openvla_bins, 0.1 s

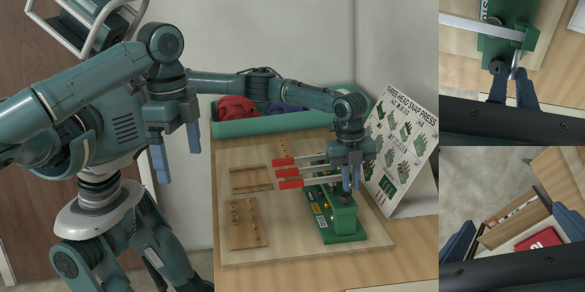R -69 26 800, 12 91 39, 38 -40 83, 110. L 331 99 1143, 12 92 38, 99 -12 -2, 13. Base. Camera 735, -12 -91 -39

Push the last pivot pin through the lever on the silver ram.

128 128 128 128 128 128 255 128 128 130 128 128 128 24 128 128 128
